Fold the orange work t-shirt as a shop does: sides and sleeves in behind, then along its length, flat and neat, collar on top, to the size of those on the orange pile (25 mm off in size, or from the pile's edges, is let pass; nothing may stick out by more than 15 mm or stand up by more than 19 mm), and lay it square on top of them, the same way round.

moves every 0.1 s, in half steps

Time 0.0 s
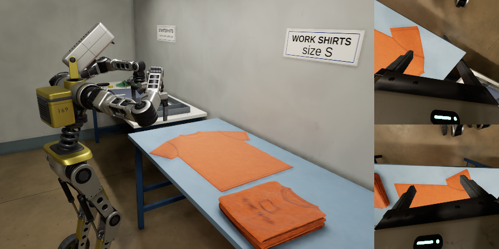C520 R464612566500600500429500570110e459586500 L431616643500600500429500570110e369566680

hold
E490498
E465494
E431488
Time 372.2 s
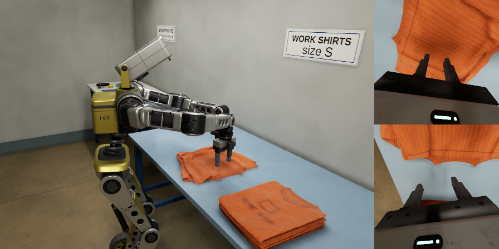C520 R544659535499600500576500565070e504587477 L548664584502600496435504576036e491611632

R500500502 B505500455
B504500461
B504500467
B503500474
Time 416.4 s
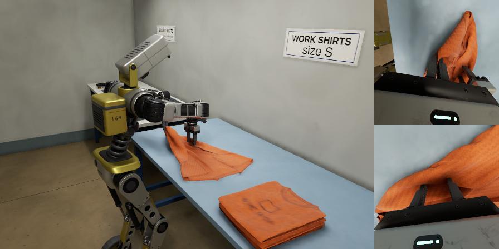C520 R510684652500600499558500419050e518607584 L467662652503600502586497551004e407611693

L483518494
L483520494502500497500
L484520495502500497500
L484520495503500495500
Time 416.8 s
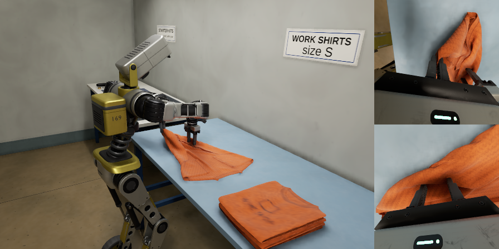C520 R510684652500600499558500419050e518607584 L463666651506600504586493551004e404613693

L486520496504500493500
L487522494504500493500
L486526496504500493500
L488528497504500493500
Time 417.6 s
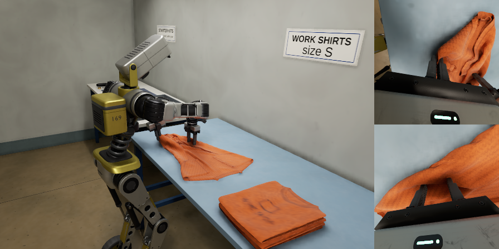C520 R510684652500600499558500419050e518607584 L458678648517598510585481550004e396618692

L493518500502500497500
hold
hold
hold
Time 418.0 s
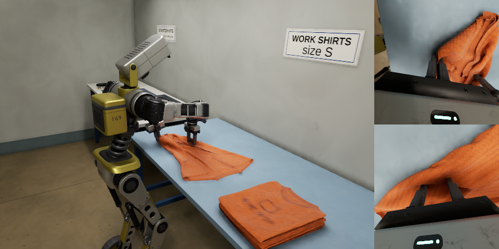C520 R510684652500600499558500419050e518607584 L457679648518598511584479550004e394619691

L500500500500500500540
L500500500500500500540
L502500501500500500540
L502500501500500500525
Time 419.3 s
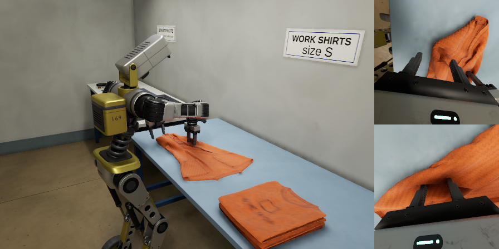C520 R510684652500600499558500419050e518607584 L457670648517598511580480556069e395616692

L505490503497480498500
L508494505494472499500
L515494507494468499500
L520494510494466499500
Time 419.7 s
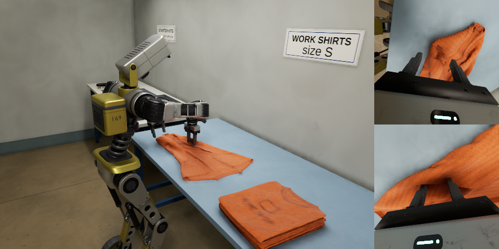C520 R510684652500600499558500419050e518607584 L459668649517598510568481571069e396617692

L523496512494466499500
L526496511492466497500e516500501
L528498513492466497500e516498501
L528498515494466499500
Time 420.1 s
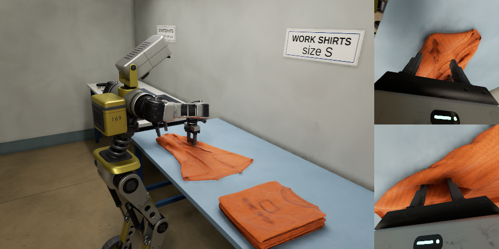C520 R510684652500600499558500419050e518607584 L464667652516598509546484587069e400617692

L530496516495466497500
L526498514494466499500
L524500510492466497500
L524502510493466496500
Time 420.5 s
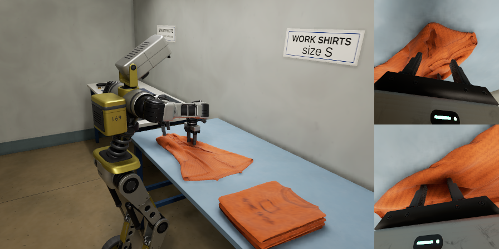C520 R510684652500600499558500419050e518607584 L470667655515599508522488597069e403618691

L523506512493466496500
L524510510492466497500
L522514509492466497500
L521516508493468496500
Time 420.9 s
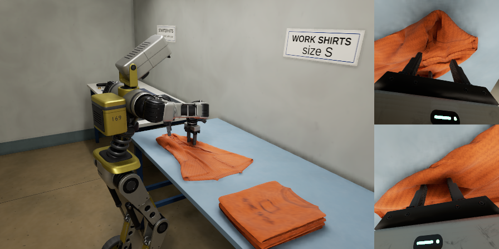C520 R510684652500600499558500419050e518607584 L475669657515599507495494600069e405621690

L519516507493468496500
L515518507492468497500
L508520505495470497500
L505522503497478498500
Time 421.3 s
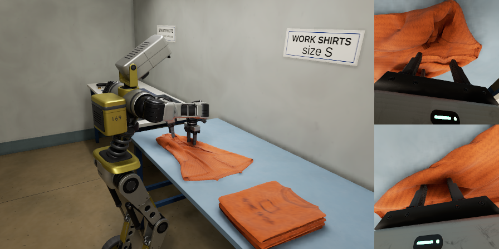C520 R510684652500600499558500419050e518607584 L478673658516599506472499596069e406624689

L502524501498486499500
L500526500498492499500
L500528500500494500500
L502530501500496500500
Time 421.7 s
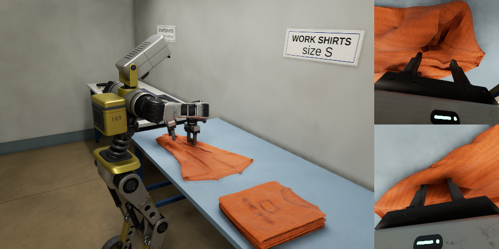C520 R510684652500600499558500419050e518607584 L478678658516599506464500593069e405627688

L500534500500496500500
L500526500500496500500
L500512500
hold
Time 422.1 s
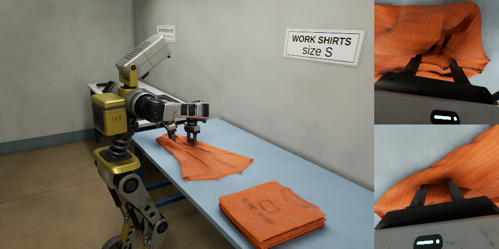C520 R510684652500600499558500419050e518607584 L478683658516599506461500592069e405629687

hold
hold
L489500498501502503500
L475500494499504506500
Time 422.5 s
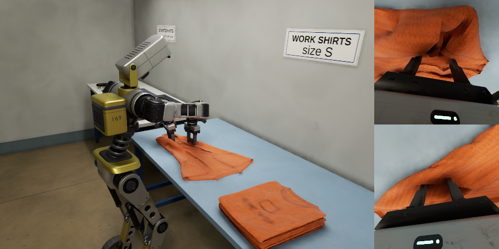C520 R510684652500600499558500419050e518607584 L477683658515599507462499593069e405629687

L470502491497504508500
L470502491497504508500
L470502491497504508500
L470500491497504508500e489490507
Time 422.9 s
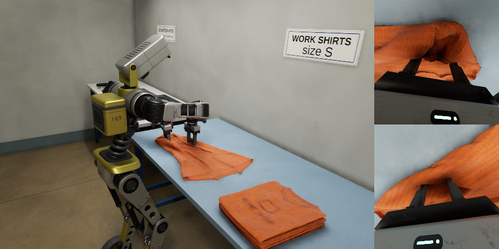C520 R510684652500600499558500419050e518607584 L470683656509599504465499594069e402628687

L469502493496504510500
L469502493496504507500
L469502493496504507500
L469500493497504508500
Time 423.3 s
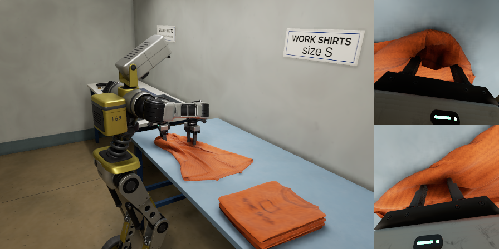C520 R510684652500600499558500419050e518607584 L463684654504600501468500595069e398626688

L469500493497504508500
L469502493496504510500
L469502493496504510500
L469500493497504508500
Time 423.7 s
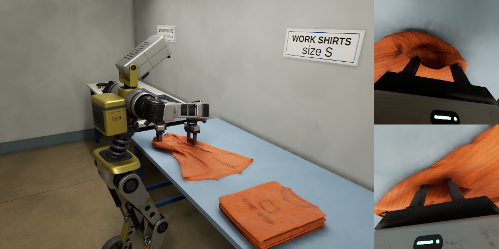C520 R510684652500600499558500419050e518607584 L456684652498600499471500596069e396626689

L467500493497504508500
L465500492498504511500
L462502493497502512500
L462502493498502511500
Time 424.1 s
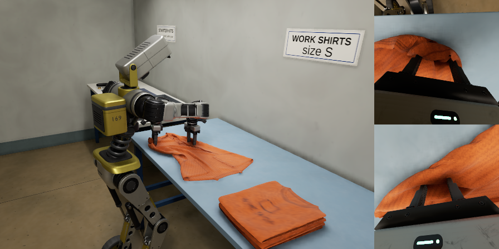C520 R510684652500600499558500419050e518607584 L448684650490599498473500596069e392625689

L461500494498504511500
L461500494498504511500
L460500492496504510500
L460500492495504511500
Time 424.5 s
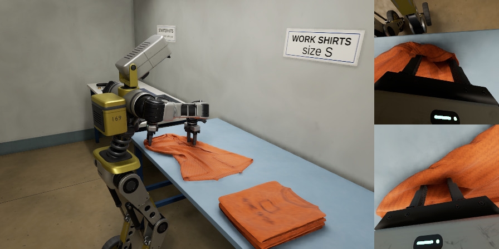C520 R510684652500600499558500419050e518607584 L439683649483598496477500597069e389624689

L463500496497504512500
L464500497498502511500
L464500497498502511500
L467500496498504511500
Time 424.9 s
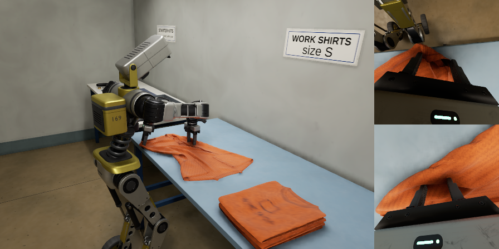C520 R510684652500600499558500419050e518607584 L431683648475597495479499598069e385623689

L473500497496504510500
L475498498496504510500
L478498501498502511500
L483498501498502511500
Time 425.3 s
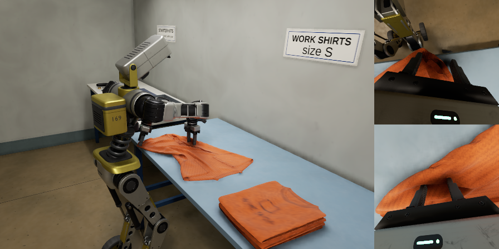C520 R510684652500600499558500419050e518607584 L426683648467594494481500598069e384622689

L486490503498502511500
L488480504498500511500
L489468503498500511500
L492462502498500511500
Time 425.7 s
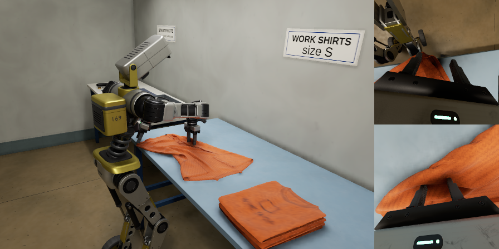C520 R510684652500600499558500419050e518607584 L423678648460591493482500598069e384621690

L493458503499500509500e509484508
L495458504497500508500e510476511
L496472502499500506500e506482509
hold
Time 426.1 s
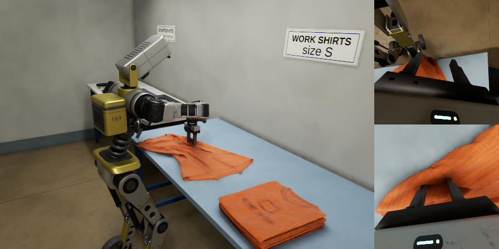C520 R510684652500600499558500419050e518607584 L422670648456589492482500598069e386617691

hold
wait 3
L503502502
hold
hold
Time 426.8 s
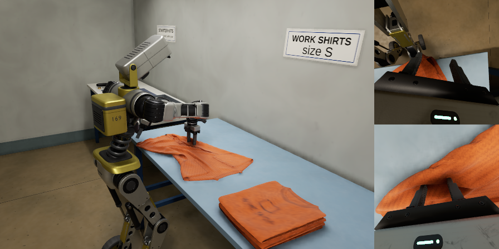C520 R510684652500600499558500419050e518607584 L423671649455589492482500598069e386617691

hold
R501488498501498498520 L511496505499498497468
R499470497 L521492508501496494500
R502460497500498500500 L525490509503496492500
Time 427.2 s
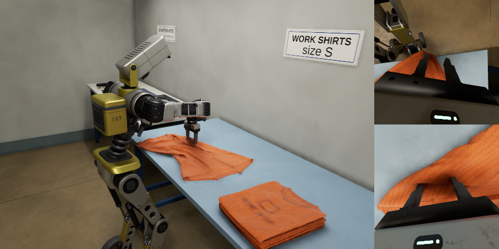C520 R510680651500600500559500419070e520605583 L426670650458590492480500598037e387617692

R501458494 L526490507501496494500
R501462494500498500500 L528492508501496494500
R503472492500496500500 L528494508503494492500
R505480489500492500500 L529494506503494492500
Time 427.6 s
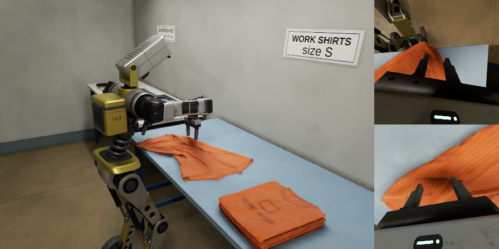C520 R510672650500600500561500421070e522601581 L432668651463593492476499597037e389616692

R504486486500486500500 L529494506503496492500
R508488479500480500500 L530494505503496492500
R513490472500476500500 L530494505500496493500
R518492464500476500500 L530496505500496493500
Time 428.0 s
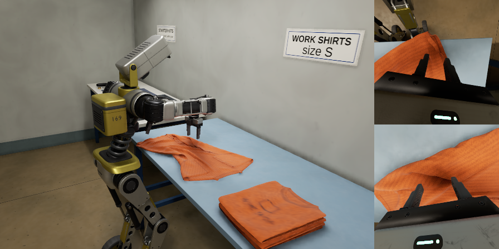C520 R512670644501600500573500431070e526598576 L438666652469595491473500596037e392616692

R520492456500476500500 L530496505503496492500
R524492451500474500500 L530496505503494492500
R527494446500474500500 L531498503501494494500
R529494443499476502500 L531500503501496494500
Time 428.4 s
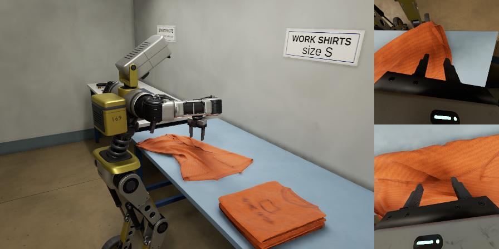C520 R518668633501600501585500447070e532596566 L445666653474596492470500595037e395617692

R529494438497476501500 L533500504503496492500
R531496435498476499500 L534500502503496492500
R533496433500474500500 L537500502503494492500
R531496435499474502500 L539500501501494491500
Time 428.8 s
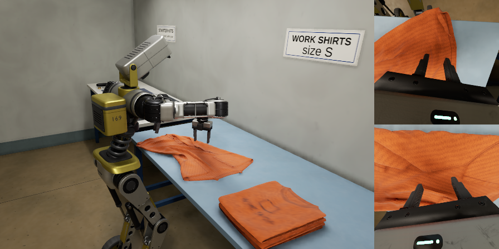C520 R525667619500600501593500464070e537595552 L453666654480598492466500594037e400618692

R531498435500476500500 L540500499500494493500
R530498436500476500500 L542500498501494494500
R530498436498476499500 L545502495503494492500
R529500438497474501500 L545504495503496492500
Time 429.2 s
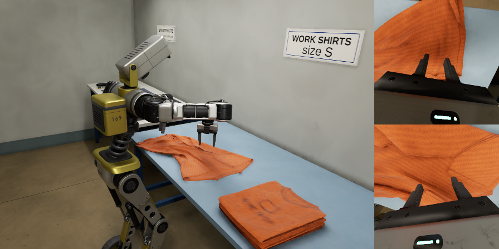C520 R531666605501600500598499482070e539594537 L462666653486599492462502592037e406619691

R526502440499474502500e501492442 L545502495503496492500
R527504439500474500500 L545502495501494491500
R530504434500474500500 L545502495500494493500
R530508429500472500500 L544504494501494494500
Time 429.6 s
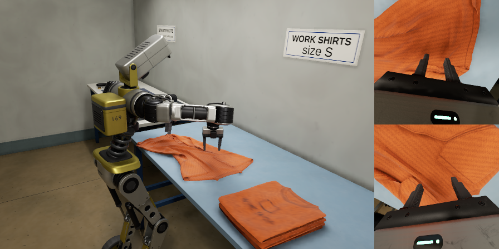C520 R537667591500600501600500502070e539593523 L472666652491599493458503591037e413620689

R532510430498472499500 L544504494503494492500
R529514431498472499500 L539504494503494492500
R528514433500472500500 L535504496501494491500
R527516439500472500500 L534504495501496491500
